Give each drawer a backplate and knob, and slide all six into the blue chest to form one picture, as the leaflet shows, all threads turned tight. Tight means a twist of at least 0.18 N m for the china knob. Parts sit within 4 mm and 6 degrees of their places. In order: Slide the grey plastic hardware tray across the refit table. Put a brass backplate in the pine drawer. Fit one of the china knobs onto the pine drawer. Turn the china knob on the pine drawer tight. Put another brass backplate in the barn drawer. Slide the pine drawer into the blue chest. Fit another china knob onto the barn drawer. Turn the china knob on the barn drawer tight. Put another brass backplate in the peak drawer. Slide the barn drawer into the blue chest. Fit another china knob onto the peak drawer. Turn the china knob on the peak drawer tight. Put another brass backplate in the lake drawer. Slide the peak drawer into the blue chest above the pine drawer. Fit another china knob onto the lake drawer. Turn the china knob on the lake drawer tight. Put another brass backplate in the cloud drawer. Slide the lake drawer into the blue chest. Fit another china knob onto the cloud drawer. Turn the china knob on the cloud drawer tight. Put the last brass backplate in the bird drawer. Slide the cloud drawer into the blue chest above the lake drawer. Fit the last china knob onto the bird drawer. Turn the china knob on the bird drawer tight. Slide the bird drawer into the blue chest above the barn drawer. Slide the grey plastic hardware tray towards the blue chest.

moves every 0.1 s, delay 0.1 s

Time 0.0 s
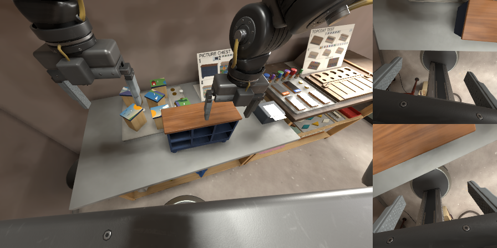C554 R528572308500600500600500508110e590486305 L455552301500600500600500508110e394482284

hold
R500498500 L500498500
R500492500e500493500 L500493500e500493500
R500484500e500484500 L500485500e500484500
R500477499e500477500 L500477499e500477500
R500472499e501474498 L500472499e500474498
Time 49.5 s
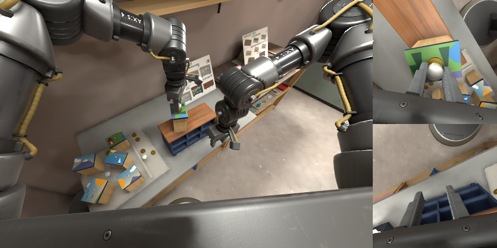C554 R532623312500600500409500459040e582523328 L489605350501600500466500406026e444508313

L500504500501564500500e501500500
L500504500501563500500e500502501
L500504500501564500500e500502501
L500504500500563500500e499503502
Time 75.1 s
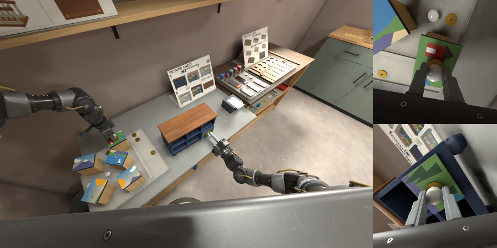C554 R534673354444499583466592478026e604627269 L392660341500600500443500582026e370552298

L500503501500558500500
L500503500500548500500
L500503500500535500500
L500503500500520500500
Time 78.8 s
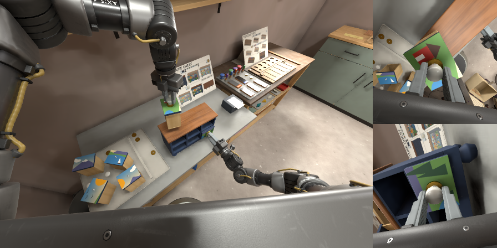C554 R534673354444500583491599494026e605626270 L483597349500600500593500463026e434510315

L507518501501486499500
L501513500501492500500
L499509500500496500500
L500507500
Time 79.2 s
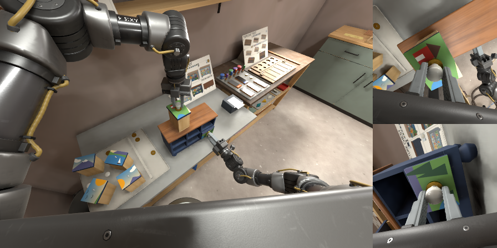C554 R534673354444500583491599494026e605626269 L489604350500600500599500488026e439517317

L500505500
hold
hold
R501501500500500500514 L500502500500510500500
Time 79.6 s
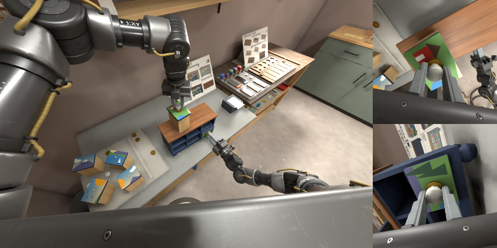C554 R534673354444500583491599494026e604626270 L489605350500600500599500489026e439518318

L500503499500523500500
L501503499500540500500
R500499499 L501503499500553500500e505488495
R503500494498500500500 L500503499500560500500
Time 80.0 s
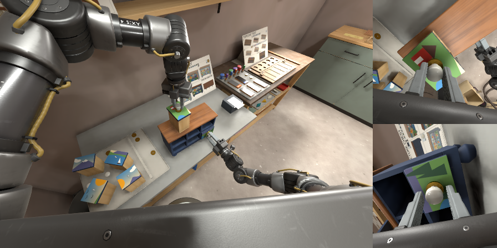C554 R534674354444500583491599494040e604627269 L489605350500600500593500464026e439517317

R508500487498498497500 L500503498500562500500
R515498477500495487500 L500503498500563500500e507486494
R518494470503492476500 L500503498500564501500
R516484470508489466500 L500503498500564501500
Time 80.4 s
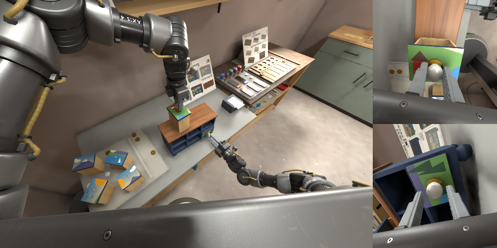C554 R537673349442504581497600493040e611623268 L490605349501600500538500408026e442511315

R510475476512486460500 L499503498500563500500
R504469483516482457500 L499503498500563500500e502496498
R500469488517479457500 L499503498500563500500e500500500
R499470491518477458500 L498503498500564500500e498502501
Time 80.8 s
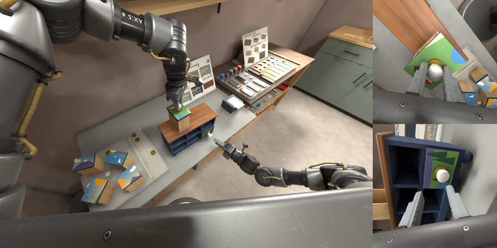C554 R541665339436525573546588511040e629606271 L489605349500600500457500410026e444507313

R498472492519475460500 L498503499500564500500
R498473493519473461500 L498503499500564500500e499500500
R497474494519471462500 L498503499500563500500e497503502
R497475494519469463500 L498503499500562500500
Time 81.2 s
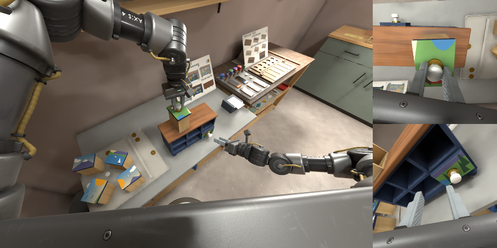C554 R541654335433544560574546549040e638589278 L489605349500600500404500473026e445506312

R497475494519467465500 L497503499500563500500e499500500
R497476494518466467500 L498503500500563500500e497503502
R497477494517465468500 L498503500500563500500
R497477494516463469500 L498503500500563500500e500500500
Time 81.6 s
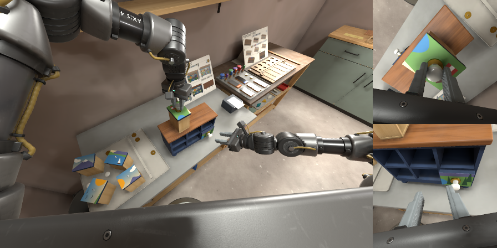C554 R540644332436562545555496583040e641575284 L489605349500600500415500553026e444506313

R497478494515461470500 L498503500500564500500e498503501
R497478494514460471500 L498503500500563500500e498505503
R496477494514460473500 L498503501500563500500e500503502
R496476493513458474500e471461540 L499503501500564500500e501502501
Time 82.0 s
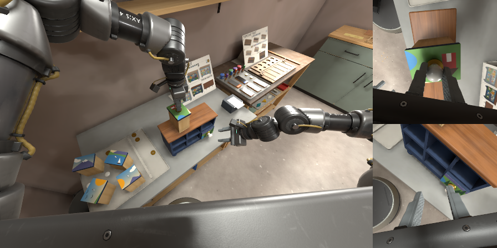C554 R540636329445578530500464593040e637563295 L488605349501600500482500598026e443507313

R496477492511457475500 L499503501500564501500e502503501
R495477491509456476500 L499503501500563501500
R494476489508455477500 L499503500500560500500
R493476487507455478500 L499503500500549500500
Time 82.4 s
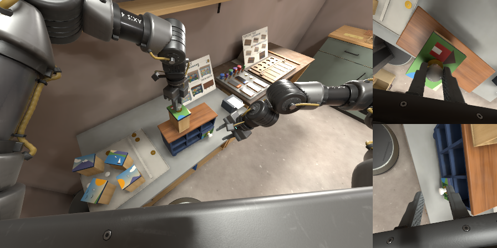C554 R539627326460590516438460568040e625549309 L489606350500600500561500579026e444507313

R492477485505454479500 L499502500500536500500
R489479480503453480500e445459527 L499503500500521500500
R486484476502454481500e438455524
R486497475501456483500e437466521
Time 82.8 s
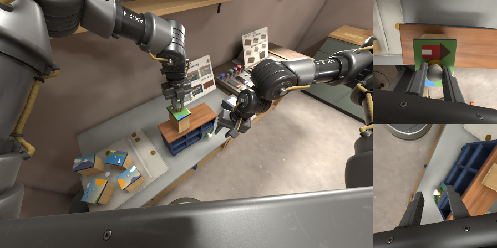C554 R536618320480598506403480514040e608534321 L489606350500600500592500539026e447504311

R489510478500462486500e442487517
R493518487499474490500e461505514
R498518495499485495500e475506507
R500512500499494498500
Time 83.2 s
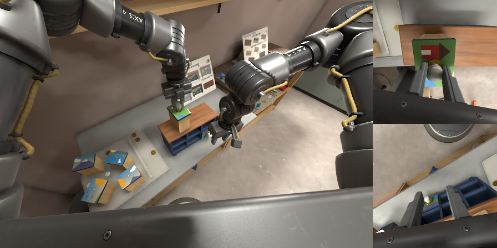C554 R532620312498600501407499464040e587527328 L489605350501600500593499537026e447504311

hold
hold
R499500499500500500500
hold
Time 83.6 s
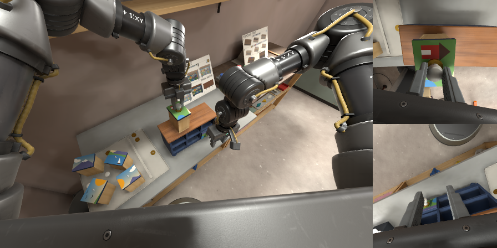C554 R532623312500600500409500459040e583527328 L489605350500600500593500537026e447504311

L499502500500500500517
R500500501 L499501500
L499500500
hold
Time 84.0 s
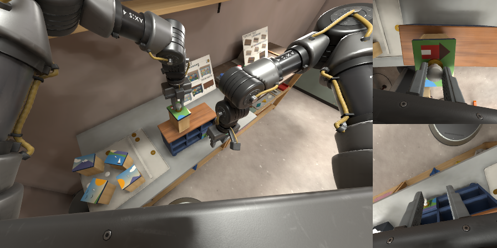C554 R532623311500600500409500458040e584527328 L489605350500600500593500537029e447504311

L499495499
L500488499500498500500
L496479499500495500500
L487472498500491500500
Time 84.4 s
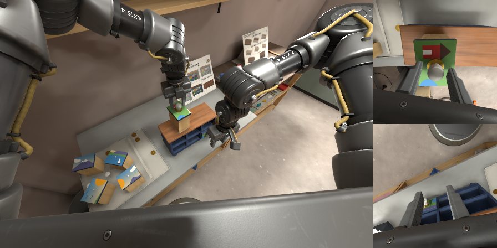C554 R532623311500600500409500458040e584527328 L489604349501600500593500538043e447502310

R500496500500499500500 L471477495500485500500
R498490500500498500500 L453492492500480500500
R494479504500493500500 L439509491500474500500
R487466510500485500500 L434521490500470500500e435516506
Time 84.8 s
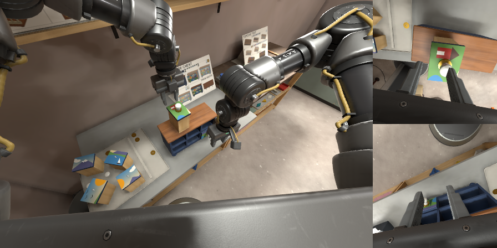C554 R532621312500600500409500457040e583526328 L478596348500600500584500554043e436496308

R479457518500476500500 L435529490499467500500e433529508
R471454525500467500500 L437534490499464500500e433538506
R465456530500460500500 L439537491500462500500e439537501
R461460533500456500500e468469492 L440539490500461501500e443538496
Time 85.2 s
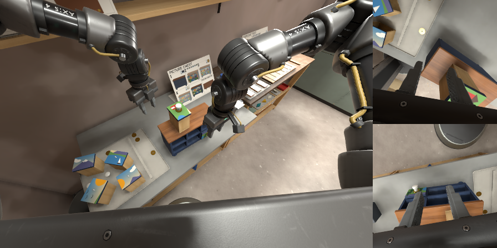C554 R525606318500600500426500433040e581514325 L454606344501600500553500585043e410506310

R457465536500454500500e459465489 L441540490500459501500e446541493
R455472539500453500500e452470489 L442542490500458500500
R453480542500455500500e447481491 L443543491500457500500
R452489543501458500500 L445545491500457500500
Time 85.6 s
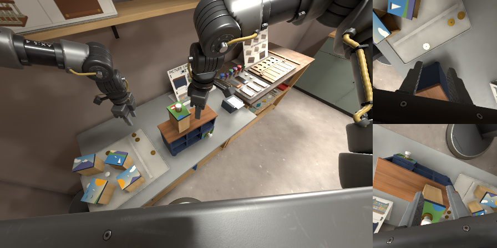C554 R509592332500600500477500403040e566502321 L431622340500600500500500600043e388521307

R456502539501463500500 L447546492500458500500e461545482
R465515532501471500500e455518503 L448547492500458500500e462546479
R477524521501480500500 L448548491500459500500
R490524510500489500500 L449549492500460500500
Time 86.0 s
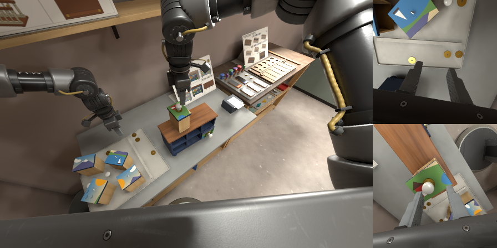C554 R492591346500600500527500404040e546503320 L410640337501600500446500584043e373538300

R499517503 L452549492500462501500
R502508500501499501500 L453550492500464501500
L455553492500466500500
L456555493501469500500
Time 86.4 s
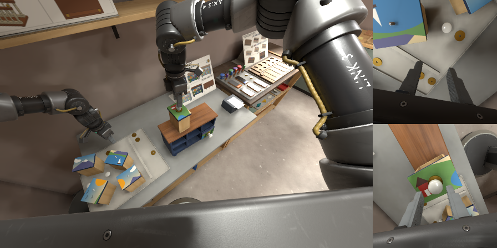C554 R489598349500600500537500407040e542508322 L390660334500600499411500545043e365552292

L460556493501473500500
L468554495501477500500
L479547497500484500500
L491534499500490500500
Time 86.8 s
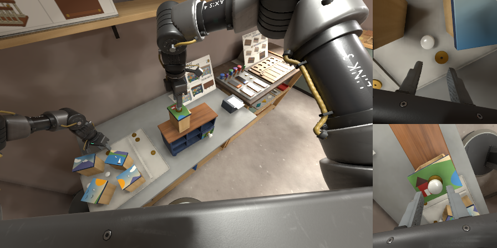C554 R489598349500600500537501407040e543508322 L374681331501600500400501508043e364568288

L498520501
L501508501501499501500
hold
hold
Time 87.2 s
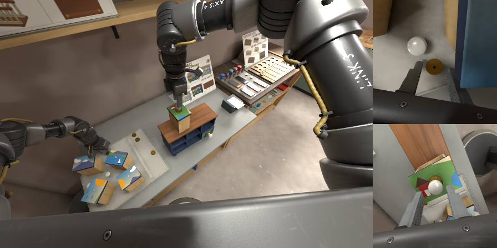C554 R489598349500600500537501407040e542508322 L371691330500600500400500498043e367575289

hold
hold
R501500500
R502500500
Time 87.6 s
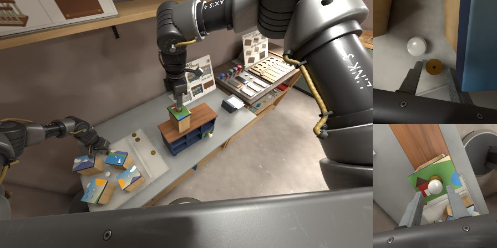C554 R489598349500600500537500407040e542508322 L371691331500600500400500499043e367575289

R502500500
hold
hold
R501508499 L500505500
R502516499 L501510501
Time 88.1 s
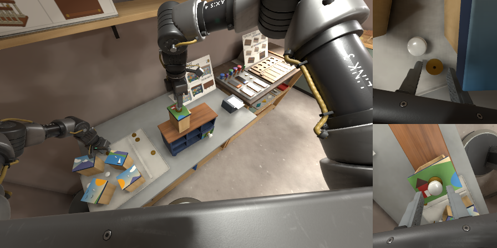C554 R489599349500600500537501407040e543508322 L371691331500600500400500499043e367575289

R502520499 L501511501
R501517500 L501507501500500500460
R500511500 L500503500500500500460
R500505499500500500460 L500500499500500500460
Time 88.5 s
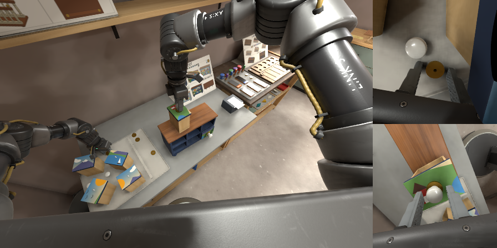C554 R490605349500600500537500407040e543512323 L371695331500600500400500499043e369578290

L500500499500500500460
hold
R500500500
hold
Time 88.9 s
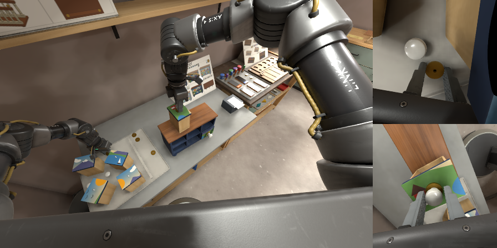C554 R490606349500600500536501407028e543513324 L371695331500600500400500499030e369578290

hold
R500501500500501500500
R500502500500509500500
R500503500500521500500 L500499500
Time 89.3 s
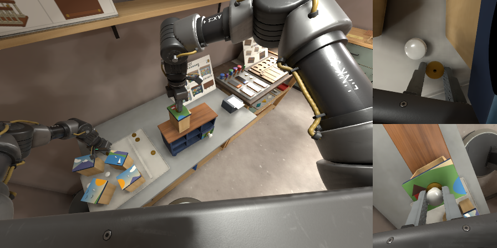C554 R490606349500600500535500406026e543513324 L371695331500600500400500499030e369578290

R500503500500537500500 L500493500500499500500
R500503500500550500500 L500485500500495500500
R501503499500558500500 L499470499500487500500e485477494
R501503499500561500500e504509504 L498457496500478500500e478469488
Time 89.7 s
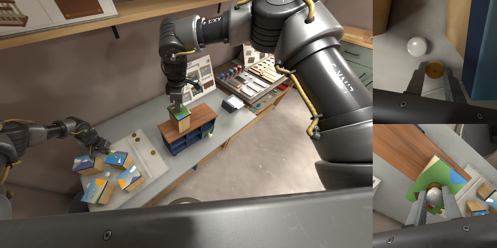C554 R490606349500600500484500401026e543516325 L371691331500600500400500494030e368576289

R501503499500561500500e502505502 L495446491500467500500e472465480
R501503499500562500500e500501500 L493441486500458499500
R501503499500561500500 L490441479499452499500
R501503500500561500500e500502501 L488443473499449499500
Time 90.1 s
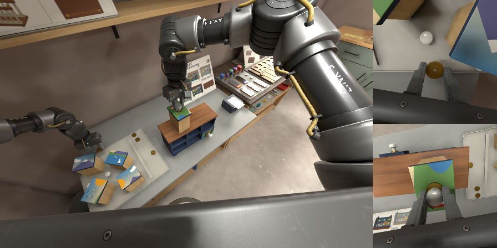C554 R490606349500600500417500444026e544518326 L369670327500600501414501450030e358564282

R501503500500560500500e499502501 L487453465499452500500
R501503500500561500500e498500500 L487465459499456500500
R501503500500561500500e499500500 L489488458499465500500
R501503500500561500500e499501500 L492507463499474500500
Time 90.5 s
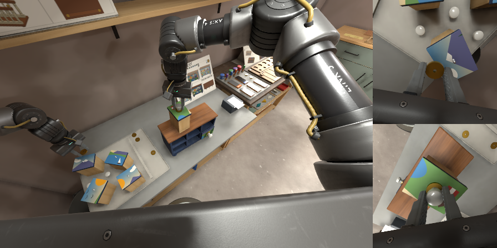C554 R490606349500600500402500521026e544518327 L364653313500600501459501409030e347555265

R501503500500562500500e499501500 L496518476499484500500
R501503500499561500500e500503501 L499517490500492500500
R501503500499561500500e499500500 L500511498500497500500
R501503500499561500500e500500500
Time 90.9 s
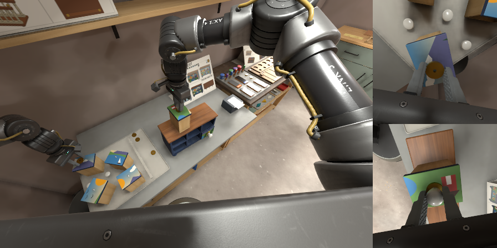C554 R490606349500600500448500586026e544518326 L363659305500600500478500402030e344556257

R501503499500562500500e500501500
R501503499500562500500e501503501
R501503499500561500500e500503501
R501503500499561500500e500502501
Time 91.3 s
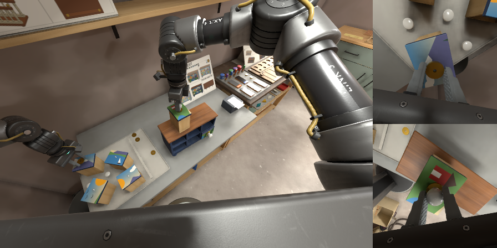C554 R490606349500600501527499596026e544518326 L363659305500600500479500402030e344557257

R500503500499561500500e500503501
R500503499500558500500
R500503499500548500500
R500503499500534501500
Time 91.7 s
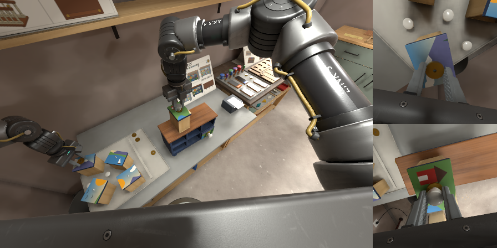C554 R490607349501600501587499549026e544519327 L362660305500600500479500402030e344557257

R500503499499519501500
R500503499
R500503499
hold
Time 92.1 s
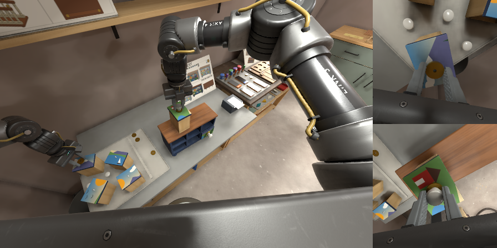C554 R490607349500600500596500527026e545521327 L362660305500600500479500402030e344557257

hold
R500501499 L500500502
R500499499500499500500 L499500503
R500498499500489500500e499494498 L499501503
R500497499500476500500 L500501501
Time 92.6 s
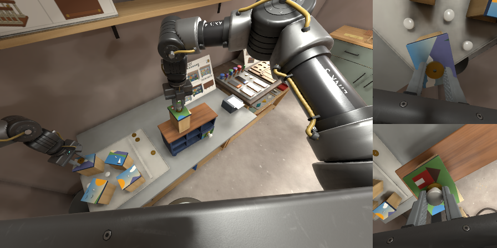C554 R490607349500600500596500528026e545521327 L362660305500600500479500402030e344557258

R500497499500459500500 L500502499
R500498499500446500500e497486495 L500503499
R500499500500438500500 L500505500
R500499500500436500500 L501506500
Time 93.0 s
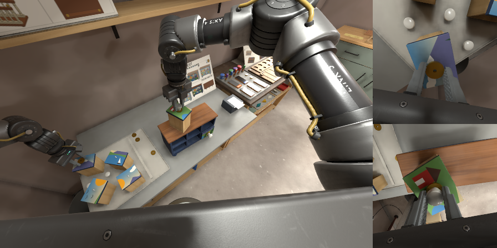C554 R490606348500600500572500570026e544517326 L362661305500600500479500402030e344557258

R500499500500436500500e495484492 L501507500
R501499499500436500500 L500507499
R501499499500436500500 L500505499
R501499499500435500500e493484491 L500503499
